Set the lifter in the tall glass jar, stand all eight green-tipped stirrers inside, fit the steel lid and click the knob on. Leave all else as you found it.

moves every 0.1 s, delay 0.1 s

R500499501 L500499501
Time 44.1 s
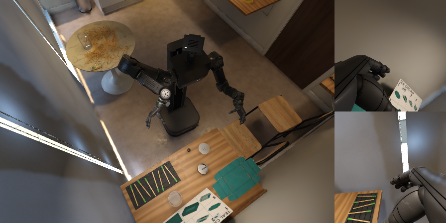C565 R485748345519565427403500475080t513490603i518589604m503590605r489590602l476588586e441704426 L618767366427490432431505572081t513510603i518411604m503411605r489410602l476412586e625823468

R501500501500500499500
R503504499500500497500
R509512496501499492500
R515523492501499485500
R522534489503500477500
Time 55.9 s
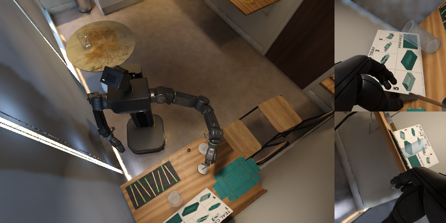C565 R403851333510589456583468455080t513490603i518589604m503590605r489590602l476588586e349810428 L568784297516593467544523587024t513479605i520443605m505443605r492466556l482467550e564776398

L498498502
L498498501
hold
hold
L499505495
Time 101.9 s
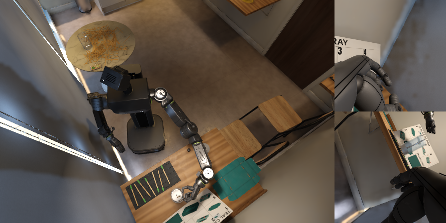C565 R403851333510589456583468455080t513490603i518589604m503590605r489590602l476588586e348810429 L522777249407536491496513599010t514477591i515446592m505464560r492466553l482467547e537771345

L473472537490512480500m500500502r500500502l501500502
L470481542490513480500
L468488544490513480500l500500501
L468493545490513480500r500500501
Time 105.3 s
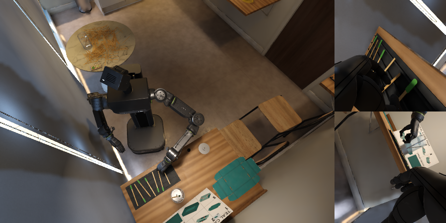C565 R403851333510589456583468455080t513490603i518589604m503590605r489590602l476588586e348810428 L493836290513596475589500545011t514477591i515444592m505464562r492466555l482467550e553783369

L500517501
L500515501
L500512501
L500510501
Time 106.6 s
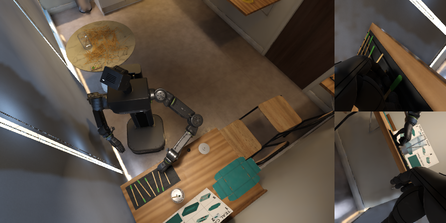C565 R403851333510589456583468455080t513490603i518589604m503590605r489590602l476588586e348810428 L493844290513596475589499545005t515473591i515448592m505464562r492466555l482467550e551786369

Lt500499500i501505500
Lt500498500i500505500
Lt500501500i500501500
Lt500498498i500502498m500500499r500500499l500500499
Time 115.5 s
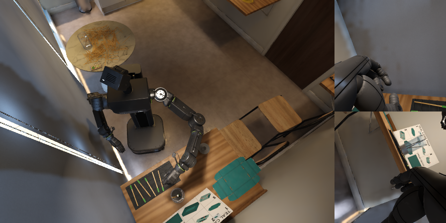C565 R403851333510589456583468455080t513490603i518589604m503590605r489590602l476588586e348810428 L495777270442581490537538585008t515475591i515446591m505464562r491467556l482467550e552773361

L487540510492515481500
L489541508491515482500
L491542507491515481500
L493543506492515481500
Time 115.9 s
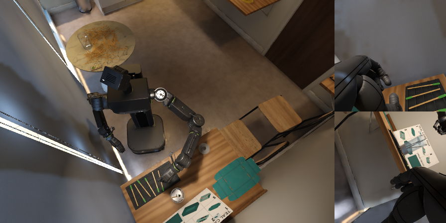C565 R403851333510589456583468455080t513490603i518589604m503590605r489590602l476588586e348810428 L491790273458590490558535574008t515475591i515446591m505464562r491467556l482467550e551776361

L494542505492515481500
L495543504492515481500
L495544504492515481500
L495543504491514481500
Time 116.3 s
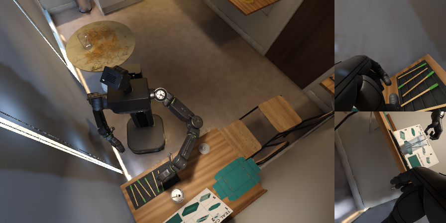C565 R403851333510589456583468455080t513490603i518589604m503590605r489590602l476588586e348810429 L489804275475596487575528560008t515475591i515446591m505464562r491467556l482467550e548779359

L495543505491514481500
L495543505491514481500e493507495
L495543504492515481500
L496542504492514482500
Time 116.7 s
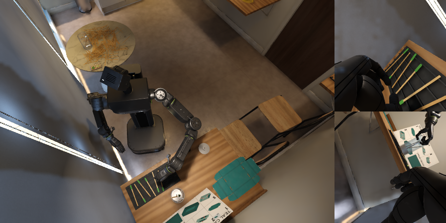C565 R403851333510589456583468455080t513490603i518589604m503590605r489590602l476588586e348810429 L489818276493598480588515545008t515475591i515446591m505464562r491467556l482467550e546782358

L497539503493512485500
L498535503495509489500
L498524502497505493500
L499513502
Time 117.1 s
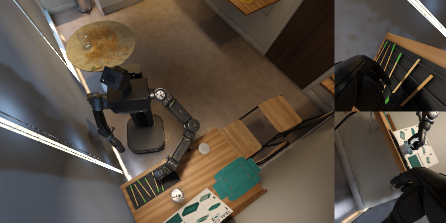C565 R403851333510589456583468455080t513490603i518589604m503590605r489590602l476588586e348810428 L488831276506596473595502531008t515475591i515446591m505464562r491467556l482467550e544785357

hold
hold
hold
hold
hold
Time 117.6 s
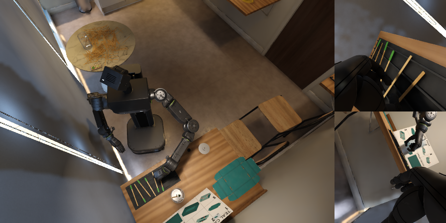C565 R403851333510589456583468455080t513490603i518589604m503590605r489590602l476588586e348810428 L488834276509595472596500529008t515475591i515446591m505464562r491467556l482467550e543786357

hold
L500500500
hold
hold
L500499501
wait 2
L498503508
L495507515
L494512520
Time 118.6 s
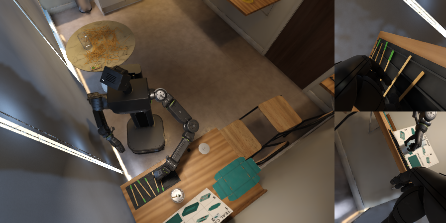C565 R403851333510589456583468455080t513490603i518589604m503590605r489590602l476588586e348810428 L488835277509595472596500530008t515475591i515446591m505464562r491467556l482467550e543786357

L494516520
L495517516
L496518512
L497515508
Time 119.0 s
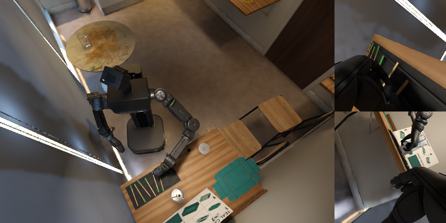C565 R403851333510589456583468455080t513490603i518589604m503590605r489590602l476588586e348810428 L486840282509595472596500530008t515475591i515446591m505464562r491467556l482467550e545788361

L498512505
L499508503
hold
hold
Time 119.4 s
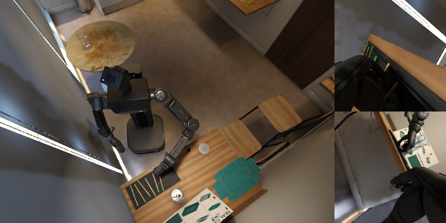C565 R403851333510589456583468455080t513490603i518589604m503590605r489590602l476588586e348810428 L485844284509595472596500529008t515475591i515446591m505464562r491467556l482467550e544790362

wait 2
Lt500495500i500505501
hold
Li501505500
Li501506500
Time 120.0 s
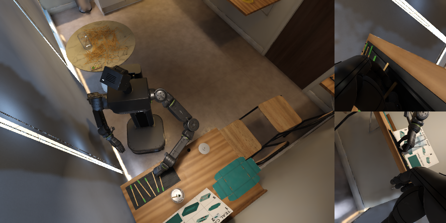C565 R403851333510589456583468455080t513490603i518589604m503590605r489590602l476588586e348810428 L485844284509595472596500529003t515472591i515450592m505464562r491467556l482467550e544790362

Lt500498499i501506499
Li501505499
Lt500501499i500501499
Lt500498498i500502498m500500499r500499499l501500499
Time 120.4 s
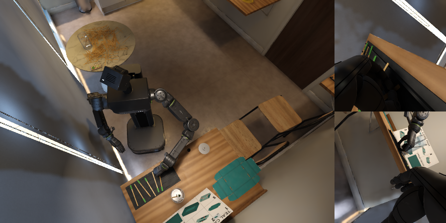C565 R403851333510589456583468455080t513490603i518589604m503590605r489590602l476588586e348810428 L485844284509595472596500529000t515470590i516456592m505464562r491467556l482467550e544790362

Lm500500497r500500497l501500498
Lt500497499i500503499
Lm500500497l500500498
Lm500500497r500500498l500500498
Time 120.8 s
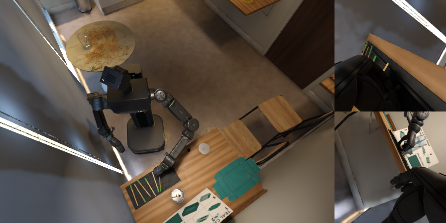C565 R403851333510589456583468455080t513490603i518589604m503590605r489590602l476588586e348810428 L485844284509595472596500529000t515470590i516456591m506464560r491467553l482467548e544790362

Lt500496498r500500498
Lm500500498l501499498
hold
Lt501496498r500499499l500499499
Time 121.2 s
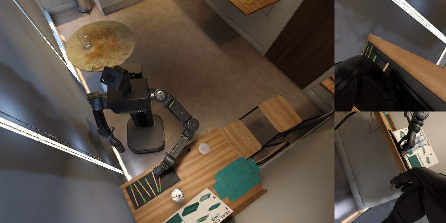C565 R403851333510589456583468455080t513490603i518589604m503590605r489590602l476588586e348810428 L485844284509595472596500529000t514471590i516457591m506463557r491467551l482467546e544790362

hold
L500490501501499501500
L500473500502498502500
L499456498504496506500r500499499
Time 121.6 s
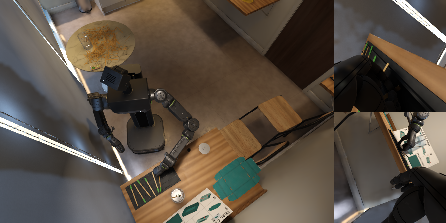C565 R403851333510589456583468455080t513490603i518589604m503590605r489590602l476588586e348810428 L485844284509596472595500530000t515471590i516457591m506463556r492466550l482466545e545790362

L498445495507493511500e507480494
L497439492509490515500
L496437489511488518500
L495437487511487519500
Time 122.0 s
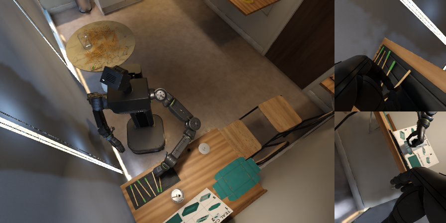C565 R403851333510589456583468455080t513490603i518589604m503590605r489590602l476588586e348810428 L485829283501598478593507536000t515471590i516457591m506463556r492465550l482466545e547785360

L494437487512487520500
L494437486511486520500
L494437487511487520500
L495437486511487519500
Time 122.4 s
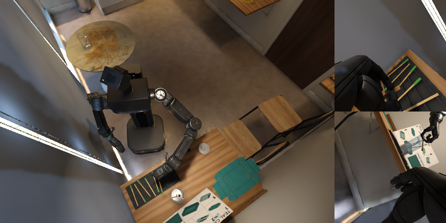C565 R403851333510589456583468455080t513490603i518589604m503590605r489590602l476588586e348810428 L483809279483598489584520551000t515471590i516457591m506463556r492465550l482466545e546780357

L495438487512487519500e496482488
L495438486512486519500
L495438486512486520500
L495439485511487520500
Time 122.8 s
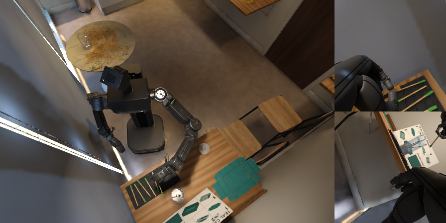C565 R403851333510589456583468455080t513490603i518589604m503590605r489590602l476588586e348810429 L480789274464593498570529565000t515471590i516457591m506463556r492465550l482466545e545775353

L497439484511487520500
L498439482511487519500
L501440480511486519500
L503442478511486519500e489476484
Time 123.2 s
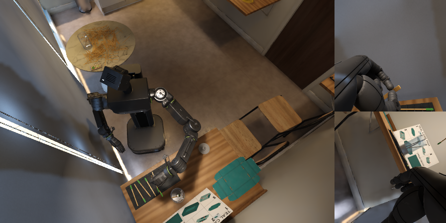C565 R403851333510589456583468455080t513490603i518589604m503590605r489590602l476588586e348810428 L479770269445583502553533578000t515471590i516457591m506463556r492465550l482466545e542769349

L507444474511486519500
L512449469511487520500
L519457464511487520500
L527469460511486520500
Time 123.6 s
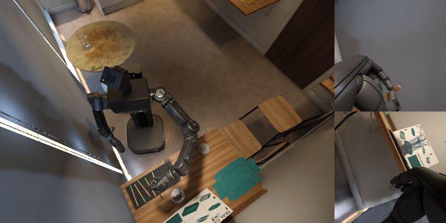C565 R403851333510589456583468455080t513490603i518589604m503590605r489590602l476588586e348810429 L480751261428570503534531589000t515471590i516457591m506463556r492465550l482466545e538762344

L534482457512486519500
L542495458512486519500
L547506461511486519500
L551515470511486519500
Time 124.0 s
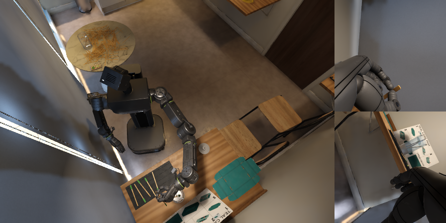C565 R403851333510589456583468455080t513490603i518589604m503590605r489590602l476588586e348810429 L490743247415552500514524596000t515471590i516457591m506463556r492465550l482466545e530756338

L553523482511486519500
L554530494512486519500
L553535506512486518500
L548536512510487516500
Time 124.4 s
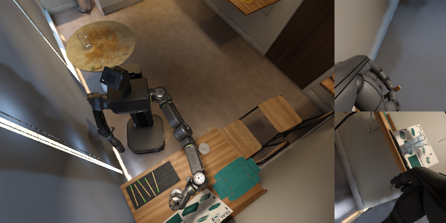C565 R403851333510589456583468455080t513490603i518589604m503590605r489590602l476588586e348810429 L507749239405531491494511599000t515471590i516457591m506463556r492465550l482466545e529757337

L539536514508490513500
L527529511505494509500e519523518
L514518507e509512511
hold
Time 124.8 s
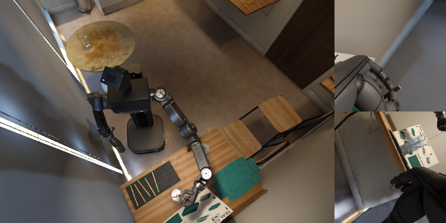C565 R403851333510589456583468455080t513490603i518589604m503590605r489590602l476588586e348810429 L519759242403520483483501599000t515471590i516457591m506463556r492465550l482466545e536766342

hold
hold
hold
L499502502503500502500
L498505502506500504500
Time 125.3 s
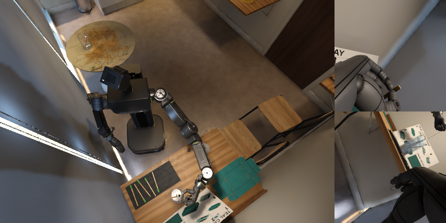C565 R403851333510589456583468455080t513490603i518589604m503590605r489590602l476588586e348810429 L520761243403518483482500598000t515471590i516457591m506463556r492465550l482466545e537767343

L498507502509500506500
L497508503510500506500
L498512502
L499517502
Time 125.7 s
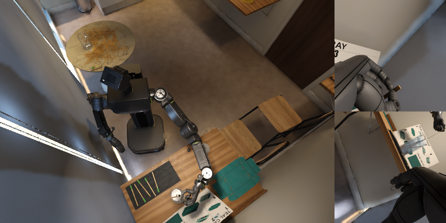C565 R403851333510589456583468455080t513490603i518589604m503590605r489590602l476588586e348810429 L520763243402514484482491598000t515471590i516457591m506463556r492465550l482466545e537768343

L499527502502500501500
L500537504
L503546508
L505551512t500495497i500501500
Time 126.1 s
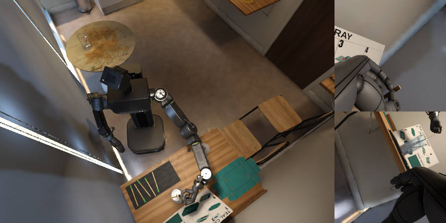C565 R403851333510589456583468455080t513490603i518589604m503590605r489590602l476588586e348810429 L520770243402513484483487598000t515471590i516457591m506463556r492465550l482466545e536771344

L507550513
L506546513
L504538509
L502530506
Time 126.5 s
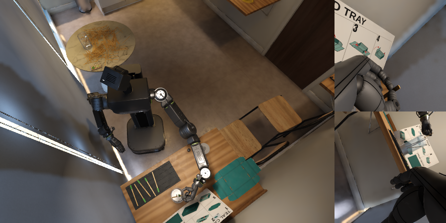C565 R403851333510589456583468455080t513490603i518589604m503590605r489590602l476588586e348810429 L522786246402513484483487598000t514470590i516456592m506463556r492465550l482466545e536779347

L500519504
hold
hold
hold
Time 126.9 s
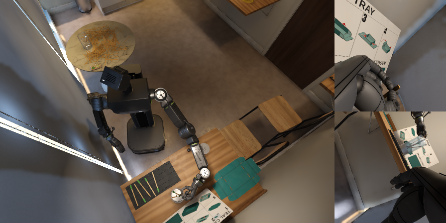C565 R403851333510589456583468455080t513490603i518589604m503590605r489590602l476588586e348810429 L522794248402513484483487598000t514470590i516456592m506463556r492465550l482466545e535782347

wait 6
L499498501t500498499
L499495501499500499500t499500500i500501500
L500482502497503496500t500501500i500499500
L501467504495506492500t500502500i500498500
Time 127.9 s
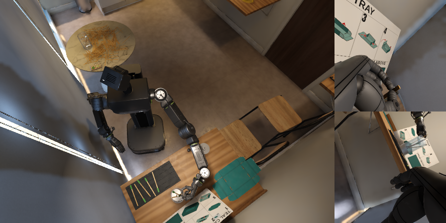C565 R403851333510589456583468455080t513490603i518589604m503590605r489590602l476588586e348810429 L522794248402513484483487598000t514470590i516456592m506463556r492465550l482466545e535782347

L500455505492509487500t501503500i500497500e507471495
L495449507490511484500t500505500i499493500m500500501r500500501l500500501
L488450510488512482500t500505500i499492500m500500504r500501502l500501502
L479454514488513481500t500502500m500500505r500502503l501501503
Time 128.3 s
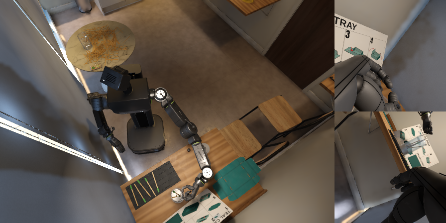C565 R403851333510589456583468455080t513490603i518589604m503590605r489590602l476588586e348810429 L521779249404528493493499600006t514475590i515450592m506464557r492466551l482466546e538773346

L471463519487513481500l501501503
L465471523488514481500m500500503r500500502
L460480526488514481500r500500502
L457486527488514481500l500500501
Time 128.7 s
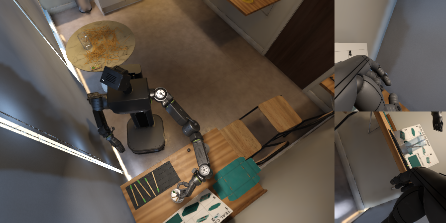C565 R403851333510589456583468455080t513490603i518589604m503590605r489590602l476588586e348810429 L513770255411545501506511599008t514475590i515447592m506464562r492467553l482467549e541771348

L456491528487514481500l500500501
L455495528487514481500r500499501e509498508
L455500529488514481500
L456505528488514481500
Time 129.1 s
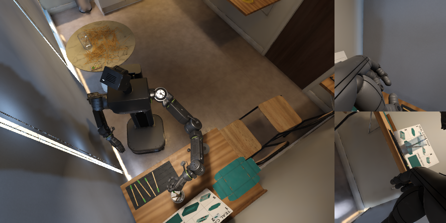C565 R403851333510589456583468455080t513490603i518589604m503590605r489590602l476588586e348810429 L500768263423563506524521595008t514475590i515447592m506464562r492467555l482467550e545772352

L458513527488514481500
L461521525488514482500
L465529522488514482500
L470535520488513481500
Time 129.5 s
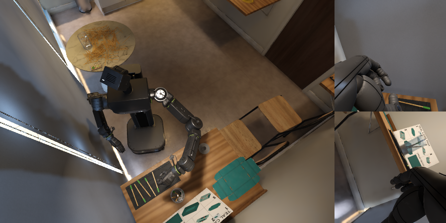C565 R403851333510589456583468455080t513490603i518589604m503590605r489590602l476588586e348810428 L488773271439579506543526587008t514475590i515447592m506464562r492466555l482467550e546772354

L475539516488513481500
L480543514488513481500
L484545511488514481500
L487547509488514481500e497508500
